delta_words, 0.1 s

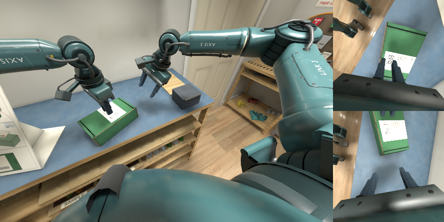R -85 282 406, -46 88 8, -71 -42 56, 60. L -229 303 302, -4 100 4, -78 -6 62, 18. Base. Head -22 46. Camera 430, 0 72 70, 100 0 0

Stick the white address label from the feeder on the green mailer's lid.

R right 0 tipaway 0 L left 21 up 21 near 25 tipaway 0 open 14 B500500500 E501500
